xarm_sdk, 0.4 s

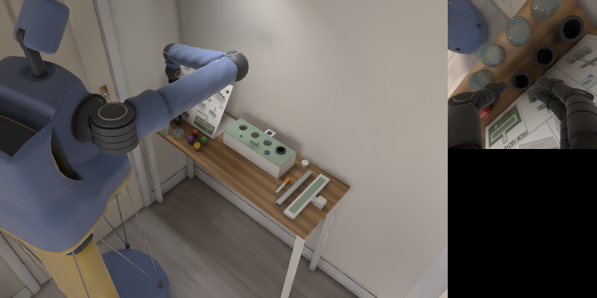R 747 25 84, 0 1 -100, 90 43 1, 58, tips 0 -41 176, 15 39 178, -15 39 178. Base. Camera -536 -935 1441, 61 32 -72, 47 -88 0
arm.set_servo_cartesian([747.5, 25.2, 84.2, 179.6, -0.2, 115.6])
arm.set_gripper_position(322)
arm.move_thumb(0.0, -40.8, 176.3)
arm.move_index(15.2, 39.4, 178.0)
arm.move_middle(-15.2, 39.4, 177.9)
base.move(0.0, 0.0, 0.0)

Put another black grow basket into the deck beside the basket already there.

arm.set_servo_cartesian([742.7, 24.9, 56.1, 179.7, -0.3, 116.0])
arm.set_gripper_position(263)
arm.move_thumb(0.0, -34.6, 176.4)
arm.move_index(15.2, 33.2, 178.0)
arm.move_middle(-15.2, 33.2, 177.9)
base.move(-0.2, 0.2, 0.0)
